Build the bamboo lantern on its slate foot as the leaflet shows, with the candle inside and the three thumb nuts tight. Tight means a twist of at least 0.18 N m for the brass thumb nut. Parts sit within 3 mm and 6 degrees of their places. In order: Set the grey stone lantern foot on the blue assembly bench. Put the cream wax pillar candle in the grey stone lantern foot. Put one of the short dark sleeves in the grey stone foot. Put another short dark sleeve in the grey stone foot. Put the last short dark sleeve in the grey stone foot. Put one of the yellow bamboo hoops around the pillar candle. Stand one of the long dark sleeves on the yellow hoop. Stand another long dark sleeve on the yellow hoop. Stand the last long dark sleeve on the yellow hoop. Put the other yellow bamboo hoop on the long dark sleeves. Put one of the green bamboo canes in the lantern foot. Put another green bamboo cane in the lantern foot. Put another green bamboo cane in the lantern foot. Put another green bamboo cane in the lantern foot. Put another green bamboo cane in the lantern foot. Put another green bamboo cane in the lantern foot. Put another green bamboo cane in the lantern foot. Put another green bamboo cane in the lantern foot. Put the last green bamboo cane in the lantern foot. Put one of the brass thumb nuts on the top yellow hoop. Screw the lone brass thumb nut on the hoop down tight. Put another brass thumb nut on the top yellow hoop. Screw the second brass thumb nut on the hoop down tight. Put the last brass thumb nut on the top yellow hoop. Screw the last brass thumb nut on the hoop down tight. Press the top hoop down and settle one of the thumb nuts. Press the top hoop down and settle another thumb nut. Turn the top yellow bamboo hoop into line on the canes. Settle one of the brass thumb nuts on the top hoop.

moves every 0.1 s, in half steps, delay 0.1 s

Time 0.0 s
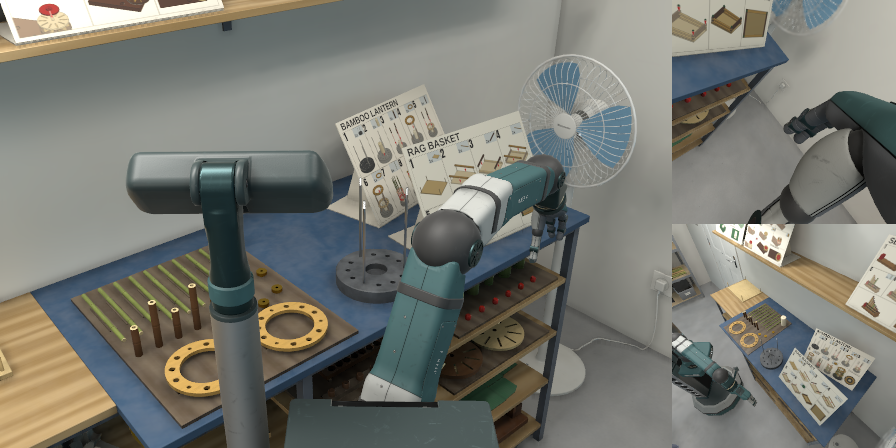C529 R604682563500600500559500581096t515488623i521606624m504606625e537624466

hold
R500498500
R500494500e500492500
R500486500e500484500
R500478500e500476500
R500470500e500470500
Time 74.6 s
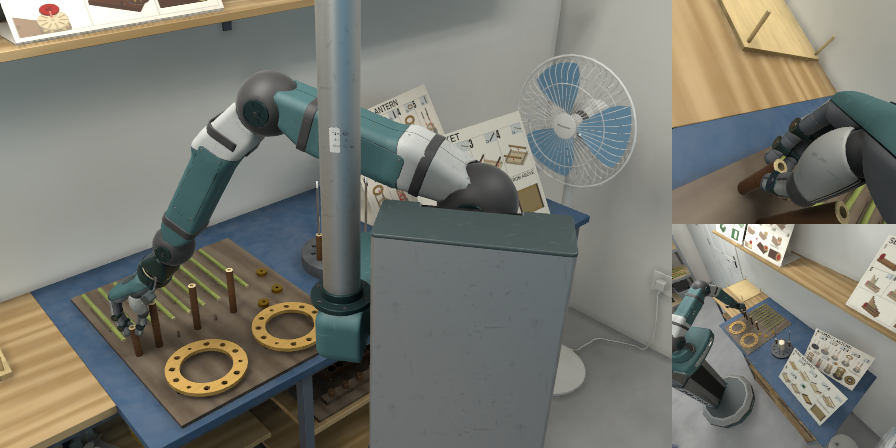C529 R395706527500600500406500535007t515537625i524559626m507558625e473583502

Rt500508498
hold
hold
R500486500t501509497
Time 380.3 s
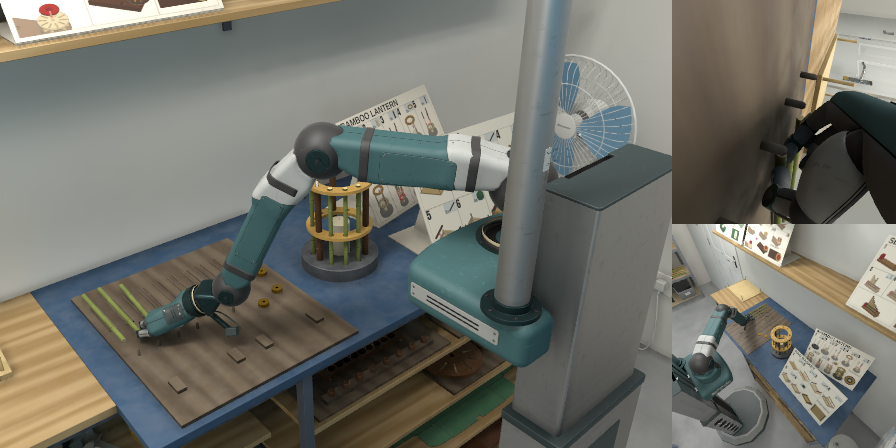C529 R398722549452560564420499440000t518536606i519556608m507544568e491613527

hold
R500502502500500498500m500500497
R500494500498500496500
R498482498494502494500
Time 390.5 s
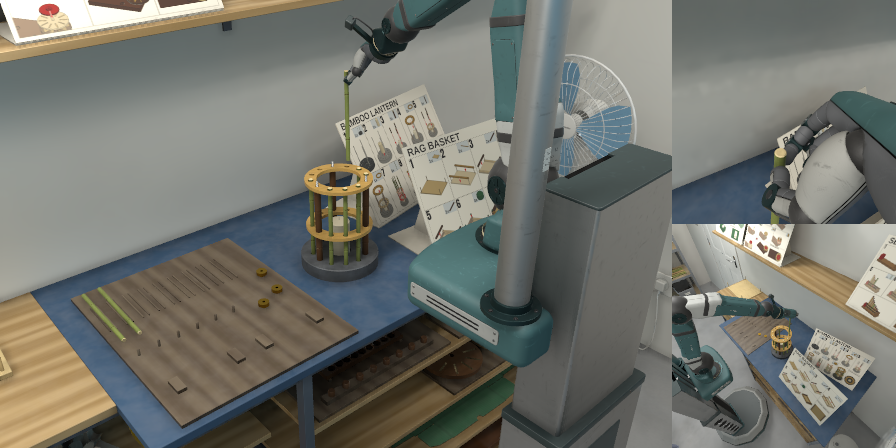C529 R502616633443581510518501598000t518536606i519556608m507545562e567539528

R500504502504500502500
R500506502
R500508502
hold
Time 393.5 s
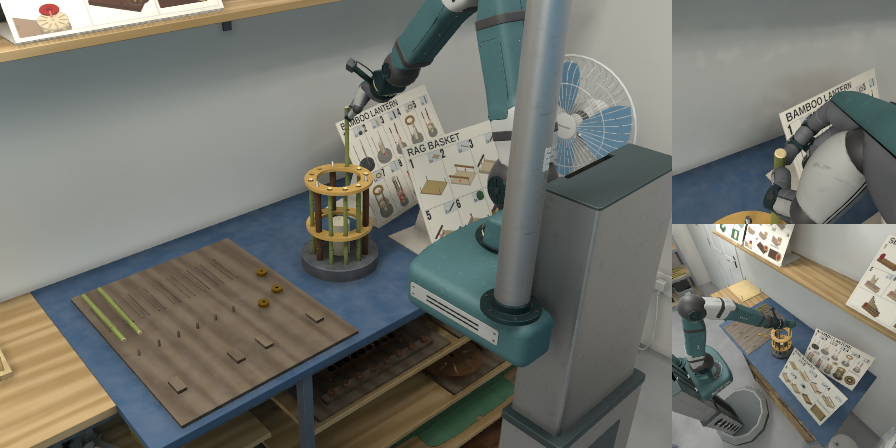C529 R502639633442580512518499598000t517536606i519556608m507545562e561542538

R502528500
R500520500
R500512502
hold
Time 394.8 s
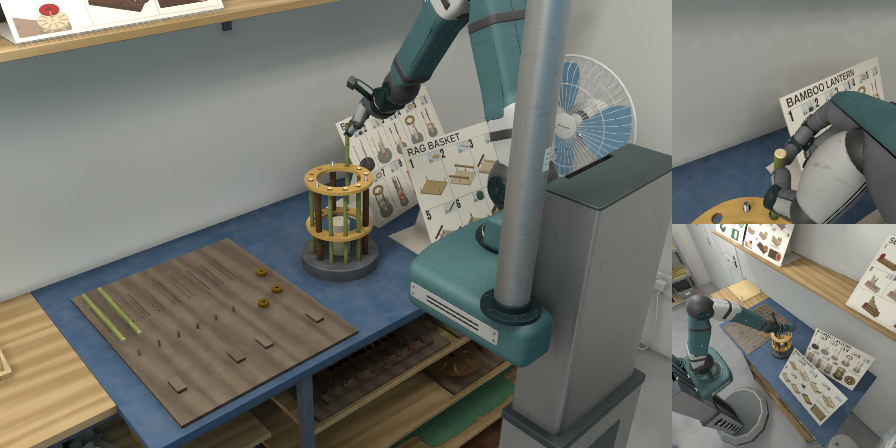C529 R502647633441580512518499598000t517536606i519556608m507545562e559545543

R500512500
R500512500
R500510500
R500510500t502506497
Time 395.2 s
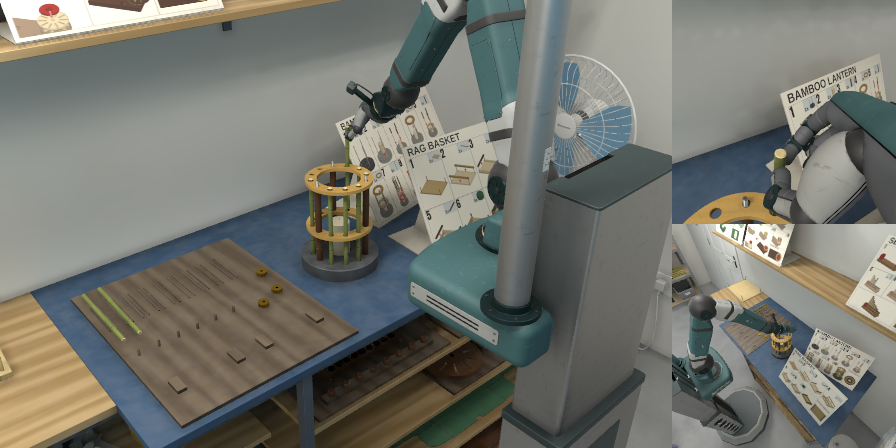C529 R502650633442580512518499598000t517536606i519556608m507545562e558546545

R500512500
R500514500t502507496i502492495
R500516500500500500500t501509495i502491494
R500516500t500511494i502490494
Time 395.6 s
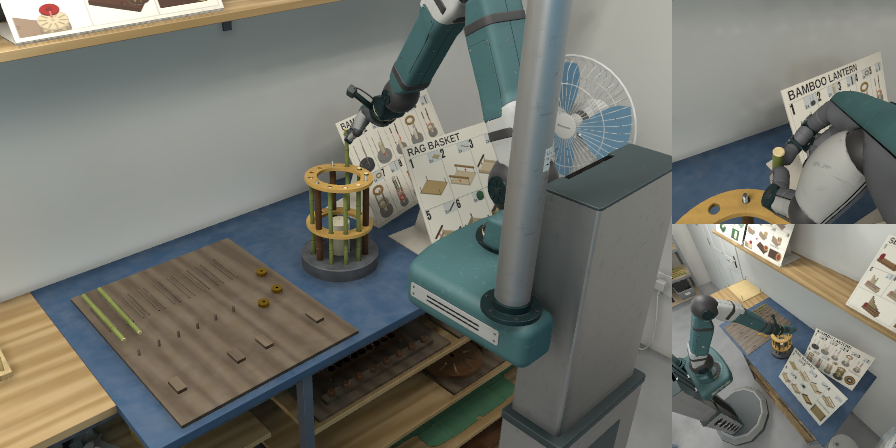C529 R502652633442580512518498598000t518536606i519555607m507545562e557546546

R500500500t500514493i502488493
Rt501515492
R500496502i503487492
Rt501515491i503486492
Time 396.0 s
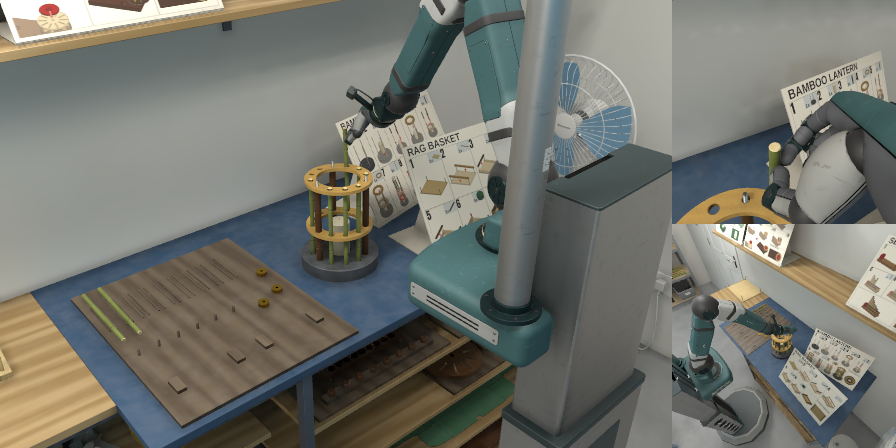C529 R502652633442580512518498598000t518536606i519555607m507545562e557546547

hold
hold
Rt501517490i503486491
Rt501513492i502489493
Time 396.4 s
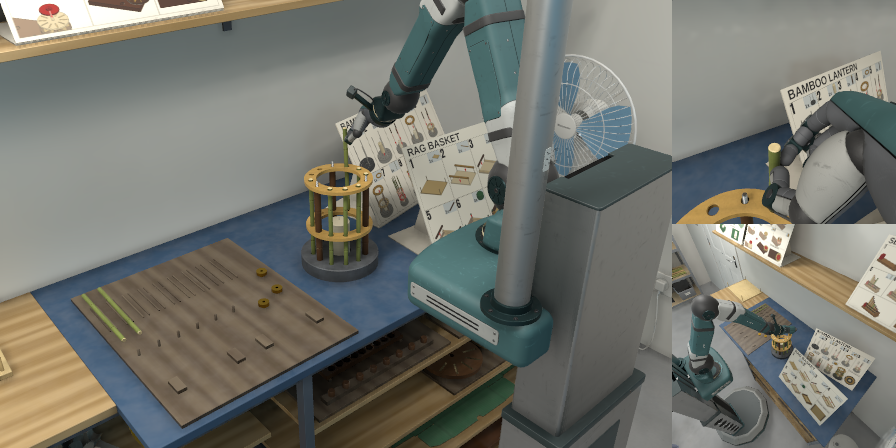C529 R502652634442580512518498598000t518536607i519555608m507545562e557546546

Rt500509495i501493496
R500498500t500510494i501491495
R500492500t501509495
R500488500t502508496i502493496
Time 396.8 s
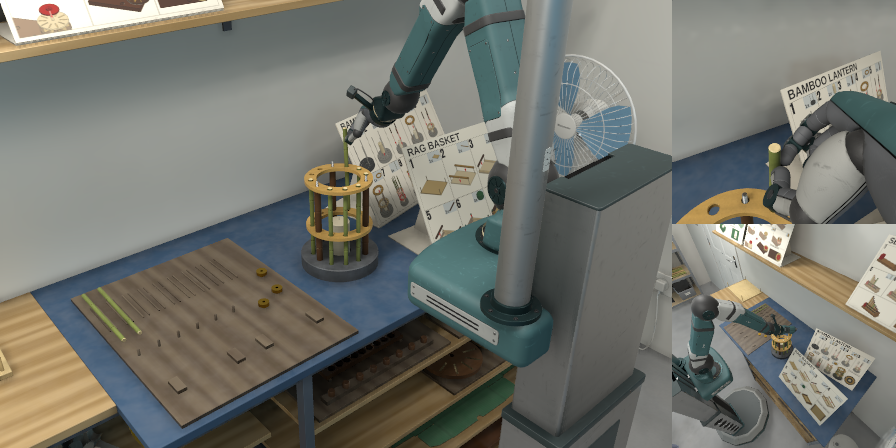C529 R502652633442580512518498598000t517536607i519555608m507545562e557546546

R500486500
R500488500
R500492500
R500494500
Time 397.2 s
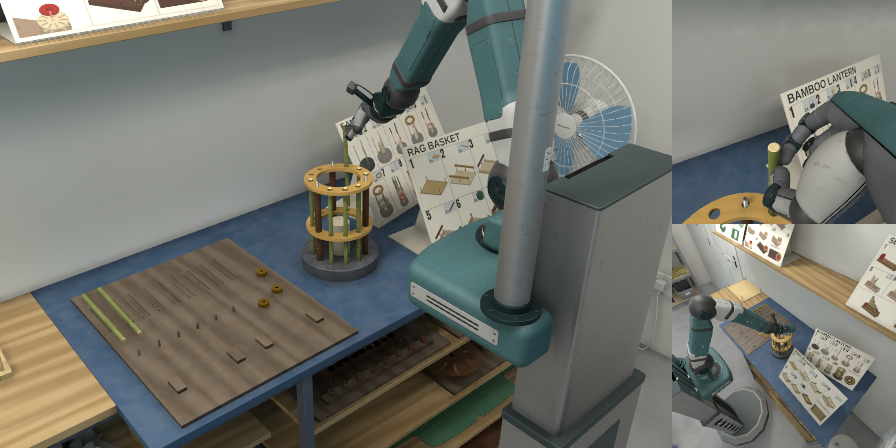C529 R502649633442580512518498598000t517536607i520555608m507545562e558545545

hold
hold
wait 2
R500500502498502500500
hold
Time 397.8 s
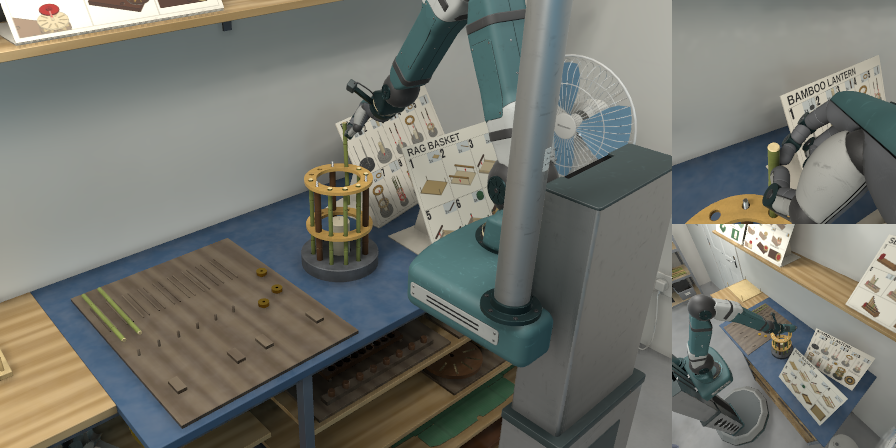C529 R502648633442580512518498598000t518536607i520555608m507545562e558545544

R500502504496502500500
R500504504
R500508502
R500510500
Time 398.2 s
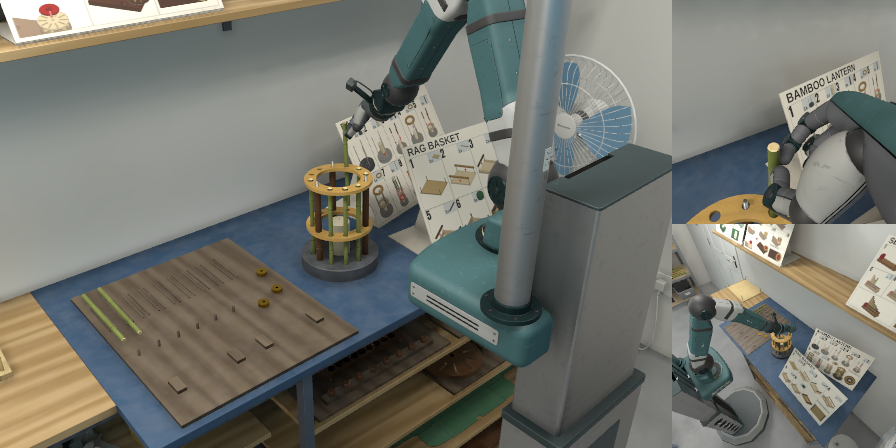C529 R502649634442580511519501598000t518537607i520555608m507545562e558545545

R500510500
R500510500
R500512500
R500512500
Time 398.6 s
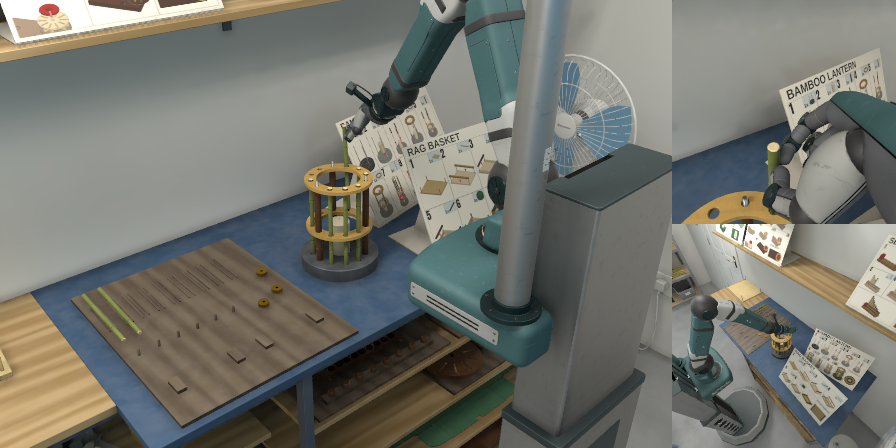C529 R502651634442580511519501598000t518537607i520555608m507545562e558546546

R500512500
R500498500t502510494i501490494
Rt501511494
hold
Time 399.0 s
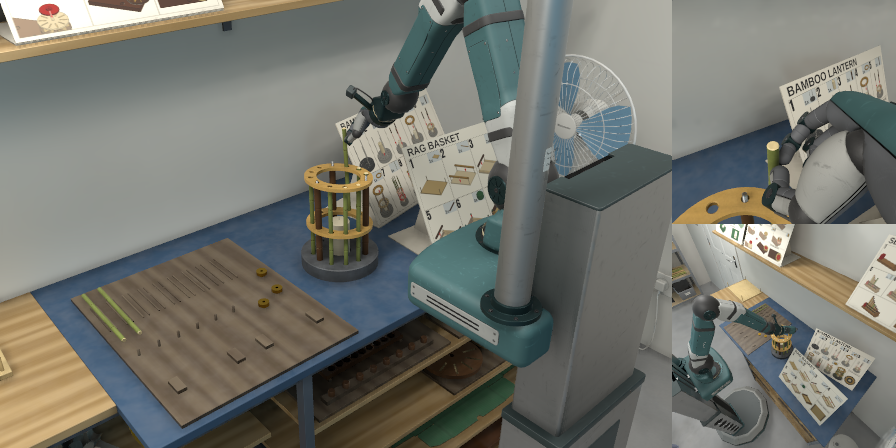C529 R502652634442580511519501598000t518536607i521555609m507545562e557547547

R500500500i496489491
hold
Rt504509496i496488490
R500498500t502506498i498495498
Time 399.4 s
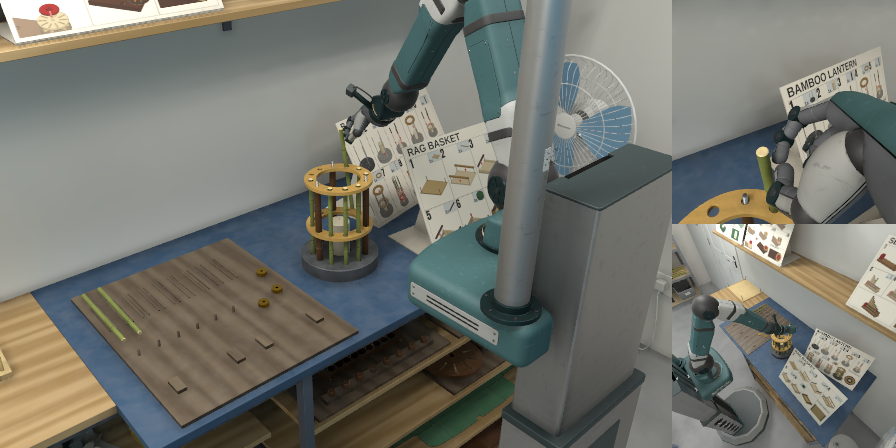C529 R502652634442580511519501598000t517541604i523550606m507545562e557546547

R500494500t502507497i499493497
R500494500t502509496i501491495
Rt503512494i501489493
Rt503514492i502487491
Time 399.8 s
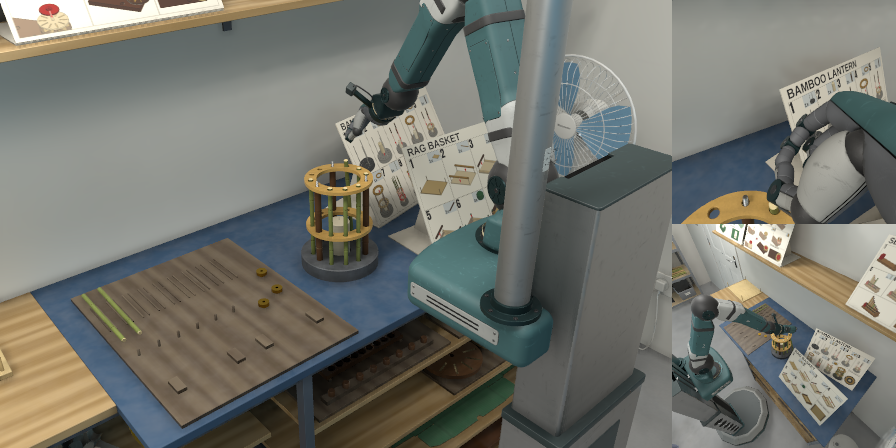C529 R502651634442580511519501598000t516541605i520551607m507545562e557546546

Rt504513494i502488494m500500501
Rt503504504i499501508m499497512
Rt501480518i498525519m498504537
Rt499456518i501545518m498537558
Rt498449511i505549507m497560549
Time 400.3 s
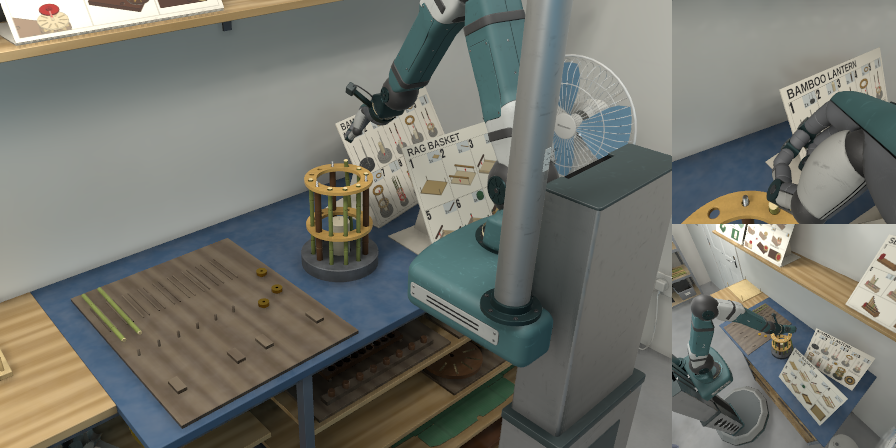C529 R502651634442580511519501598000t517540612i518556617m507541576e557546546

Rt499463501m499551525
Rt500483497i504514496m503527504
Rt500494498m503513500
hold
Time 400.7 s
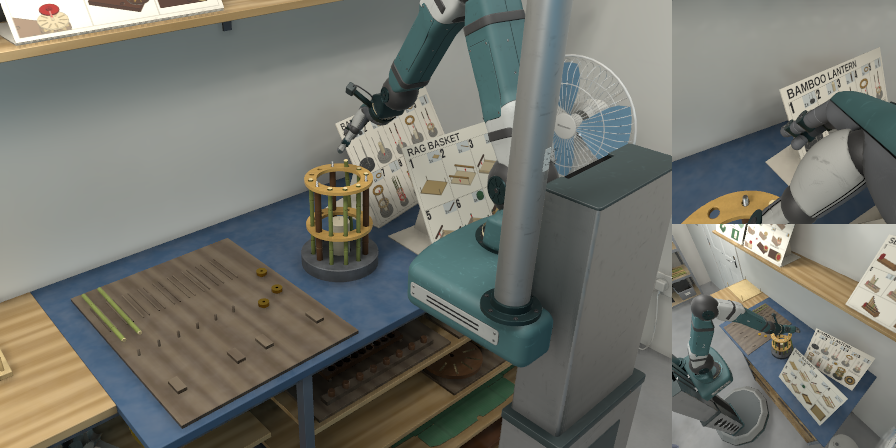C529 R502651634442580511519501598095t516490624i523601626m504598625e557546546

Ri501504499
hold
hold
hold
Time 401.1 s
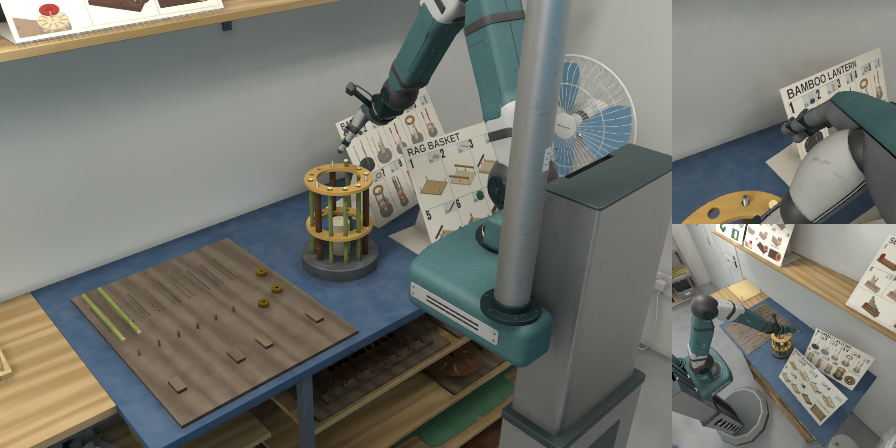C529 R502651634442580511519501598096t515488623i524604625m506606626e557546546

hold
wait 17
R500502500500496496500t500503502i500497501m500497500
R500504500502492490500t500511502i500495501m500495500
R498506498501486482500t500509502i500495501m500499500
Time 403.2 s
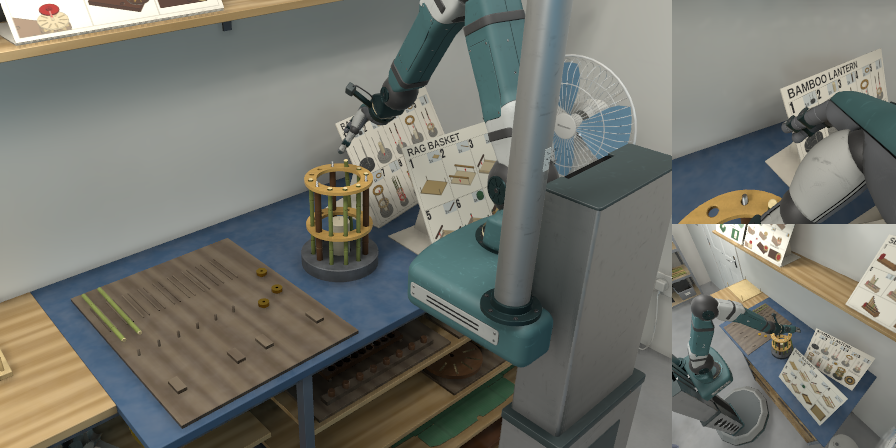C529 R502651634443582510517500598096t515489623i524604625m506604626e557546546

R498506496501480478500t500516502i500496501m500496500
R496508496501478474500t500510500i500491500m500490500
R496510498501476474500t500510500i500489500m500489500
R496512496501474472500t500508499i500491499m500489500
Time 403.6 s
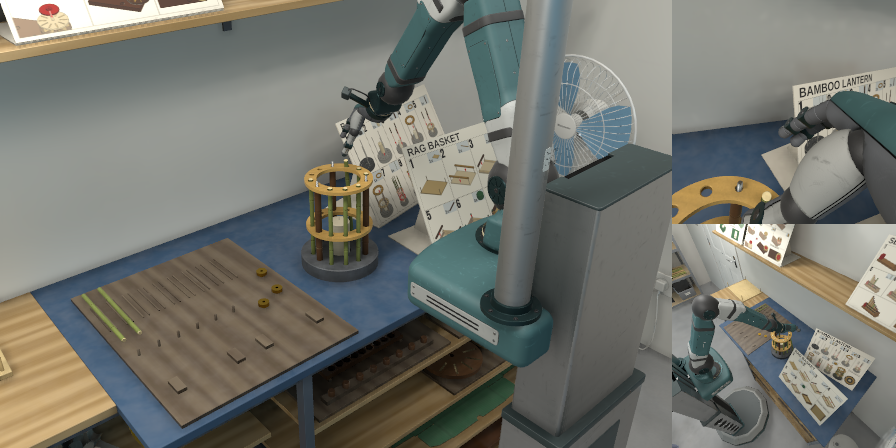C529 R502653633456590503503498600075t515505625i524594626m506596626e557547547

R496510496501472474500t500511500i500491500m500488500
R496508496499476476500t500512500i500489500m500488500
R498508496499480480500t500511500i500489500m500488500
R498506498499484486500t500509500i500489500m500488500
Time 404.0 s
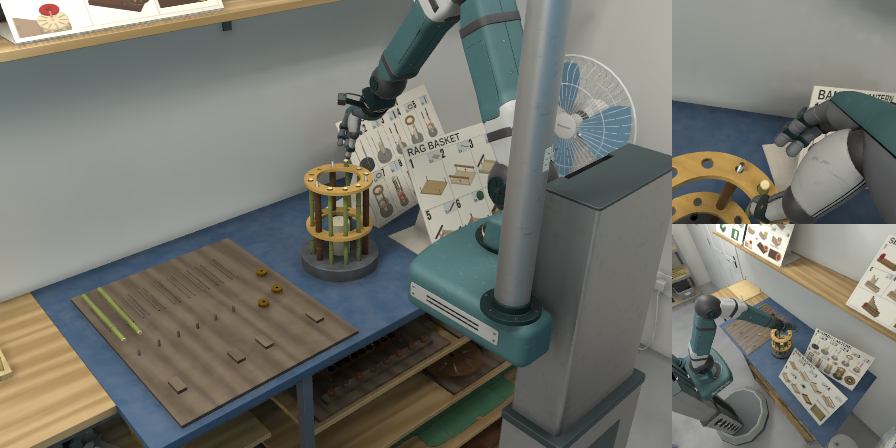C529 R502656632474596497484499599050t515517625i524582626m506582626e556547548

R498504498500490492500t500509500i500488500m500487500
R500502498500494496500t500500499i500498499m500498499
R500500500t501511497i499493498m500494498
Rt500502499i500497499m500498499
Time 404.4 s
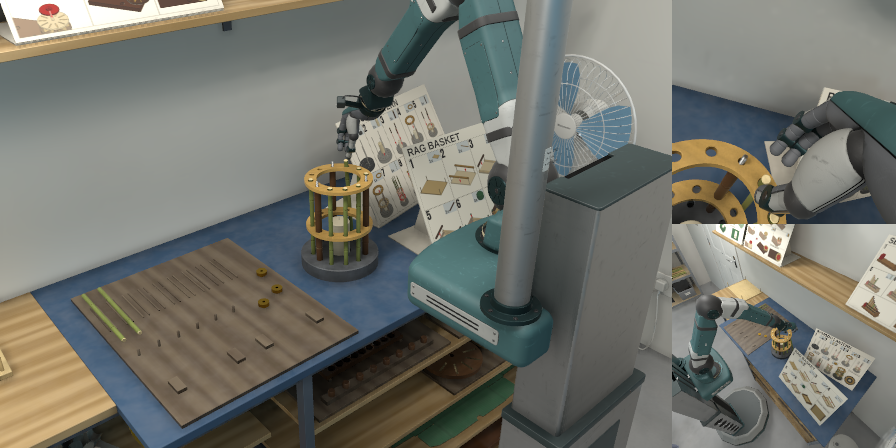C529 R502657632480598495477500597032t515524624i524572625m506571625e555548549

Rt501513497i499491499m500491498
Rt502520494i499488498m500489497
R500500500500500500500t499498501i501499501m500499501
R500502500t499498501i501501501m500500501
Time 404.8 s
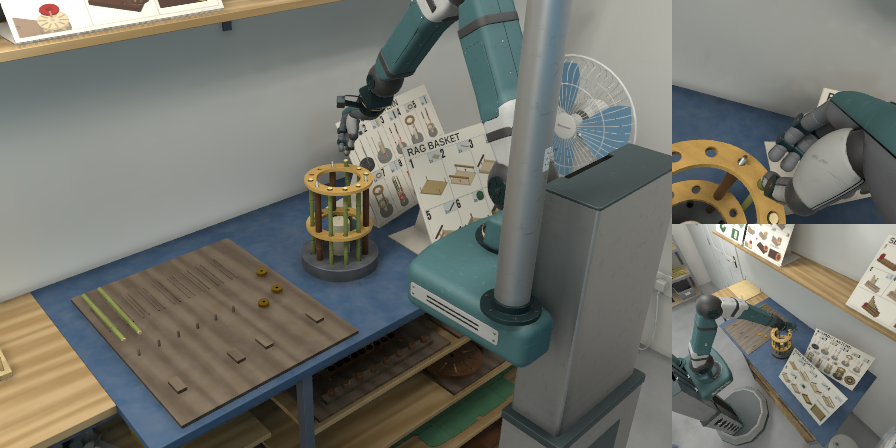C529 R502657632480598495477500597005t517541620i523561623m506561622e555548549

R500512500t498487504i501505502m500505503
R498522498m500502501
R498524498
R500520500i500501500
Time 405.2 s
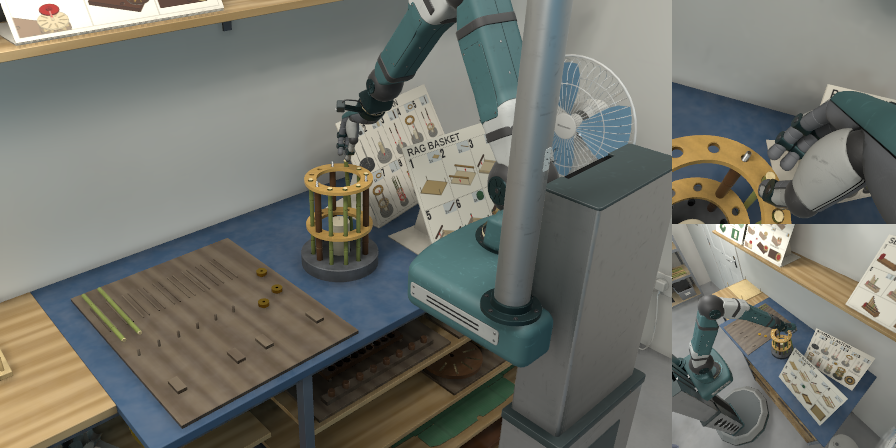C529 R501660632480598495477500597021t515529624i524565625m506565625e554549550

R502516502
R502514502
R500512502
R500512502
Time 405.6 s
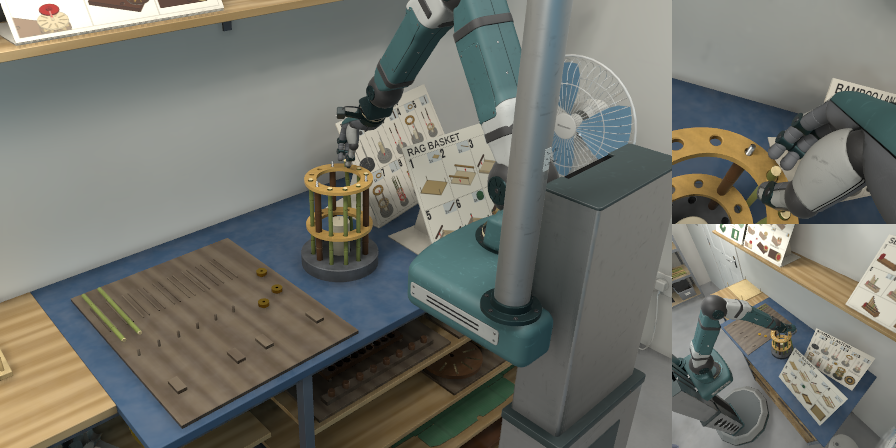C529 R502663632480598495477500597022t515528624i524566625m506566625e553550552

hold
hold
hold
hold
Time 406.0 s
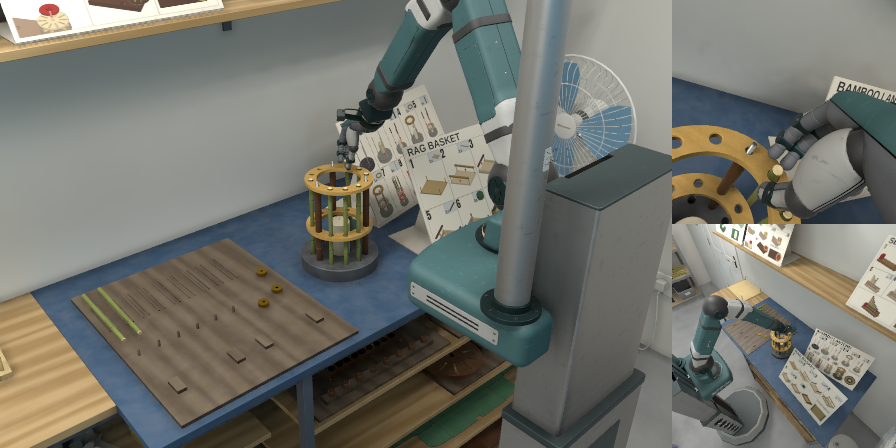C529 R502664632480598495477500597022t515528624i524566625m506565625e552551553

R500502500500498498500
R500502500502496498500
R500500500504494496500
R498500500504490494500m500501501
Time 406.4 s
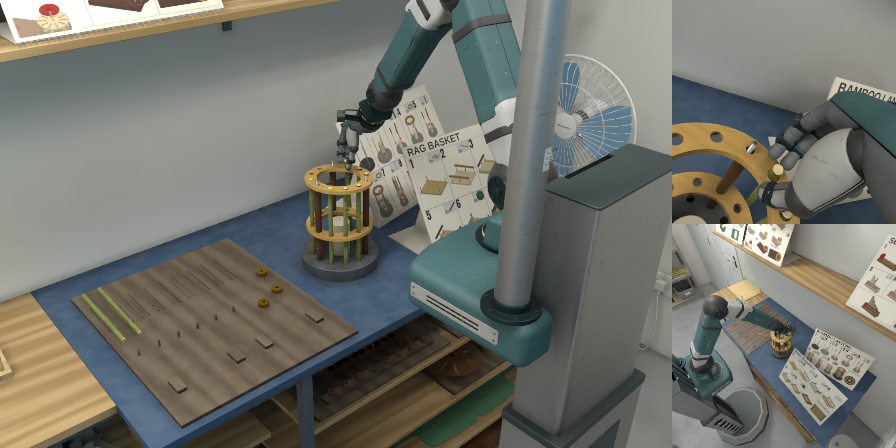C529 R502664632481598496475499597022t515528624i524566625m506565625e552551553

R498500500504488492500
R498500500506488492500
R498500500506488492500m501501500
R498500498506488492500
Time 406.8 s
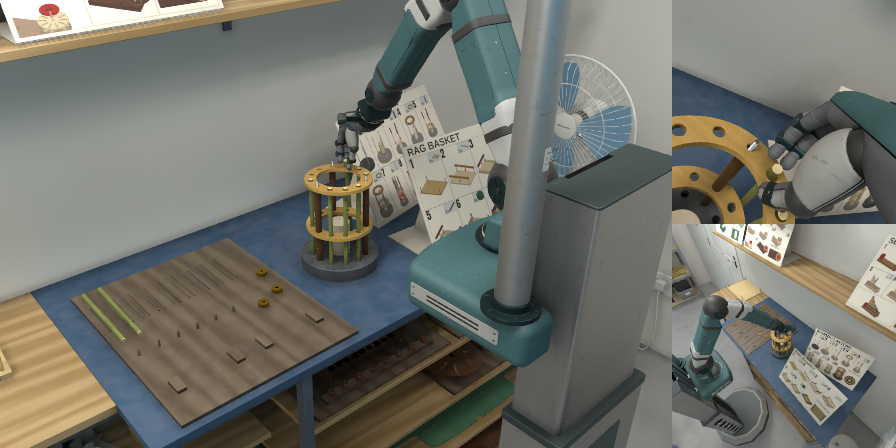C529 R502664632487599498467498594023t515528624i524566625m506566626e552551553

R498500500504488494500
R498500500504492494500
R498500500502494496500m499499500
R500500500502496498500
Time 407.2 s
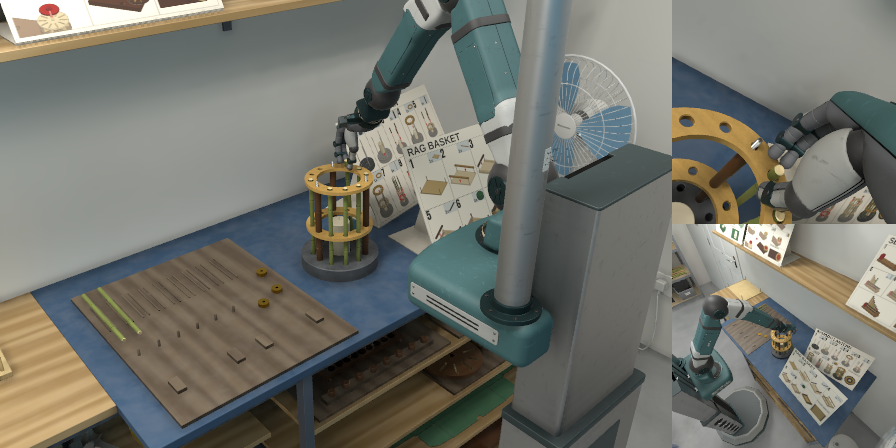C529 R502664632492600500460497591023t515528624i524566625m507567626e552551553

R500500500
hold
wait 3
R500498500
hold
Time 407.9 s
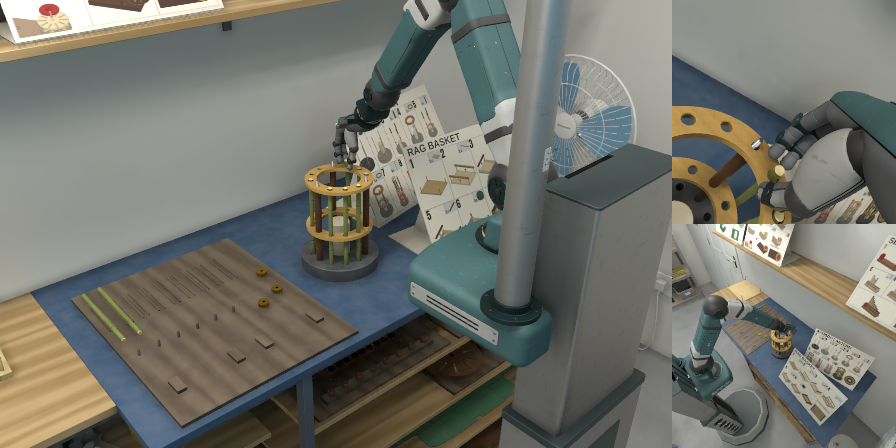C529 R501664632492600500458496591023t515528624i524566625m506566626e552551553

hold
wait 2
Rt500505500i500495500m500495500
hold
Ri500495500m500494500
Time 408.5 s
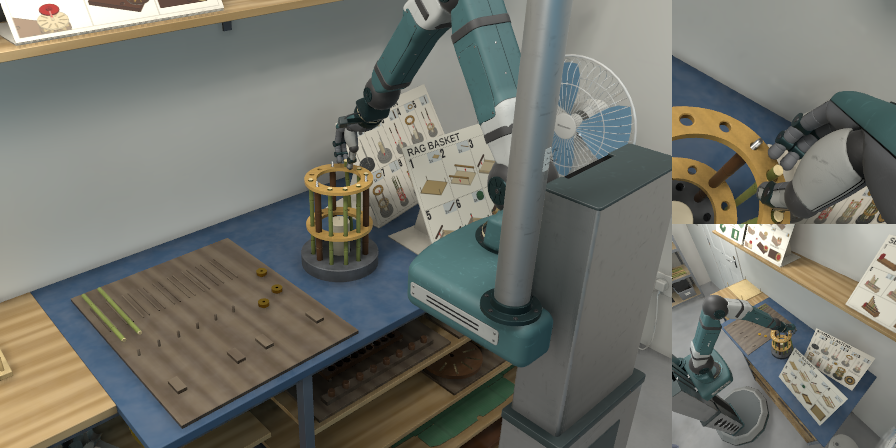C529 R501664632492600500458496591021t515529624i524565625m506565626e552551553

Rt500504500i500495500m500494500
Rt500504500i500495500m500494500
Rt500504500i500494500m500494500
Rt500504500i500494500m500494500
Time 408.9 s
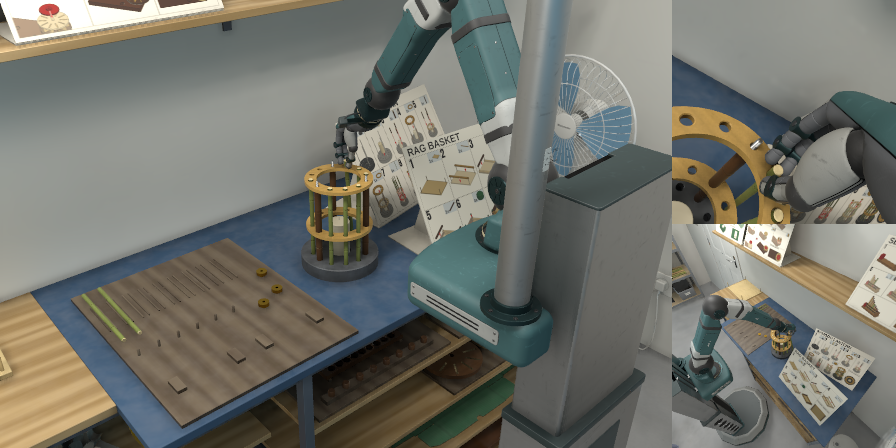C529 R501664632492600500458496591008t515534624i524558626m506557626e552551553

Rt499500500i500494500m500495500
Rt500502499i500499499m500498499
Rt500507497i499499498m500498497
Rt501511496i499499498m500497497
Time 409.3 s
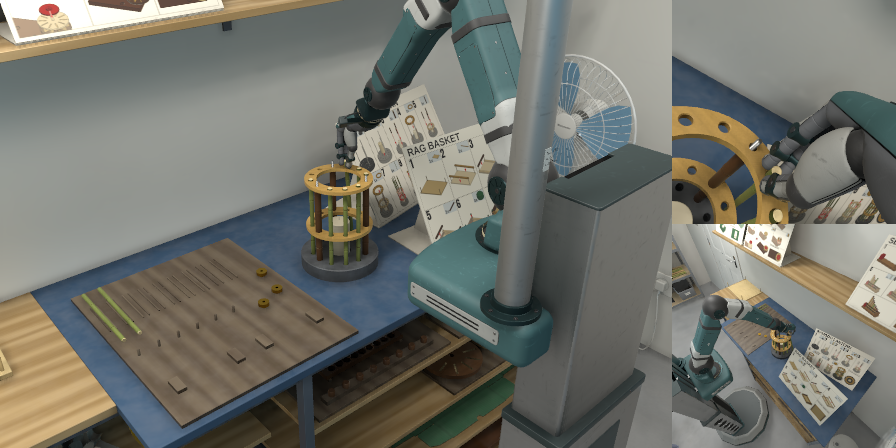C529 R501664632492600501458496591003t515535625i524553626m506553626e552551553

Rt501510497
Rt500506498
Rt500505499
hold
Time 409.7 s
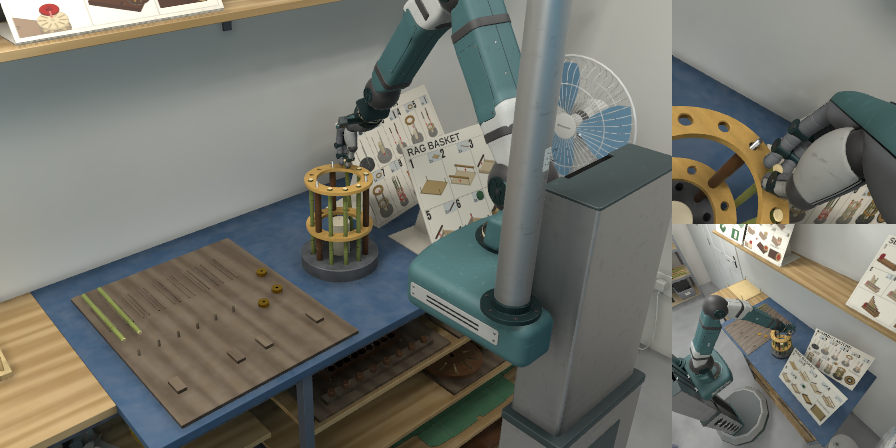C529 R502664632492600500458496591002t516537624i524554625m507555625e552551553

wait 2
R500498500
R500494500
R500490498
R500488498
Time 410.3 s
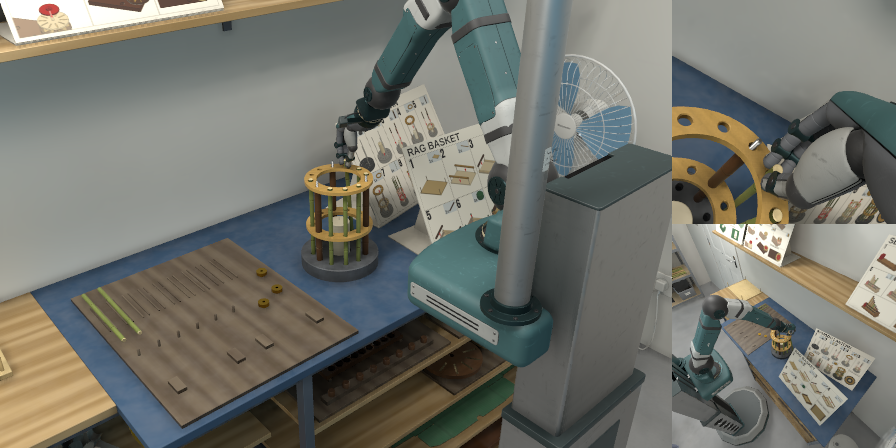C529 R502664632492600500458496591002t516537624i524554625m507555625e552551553

R500488498
R498488498
R498490498i500499500
R500490498
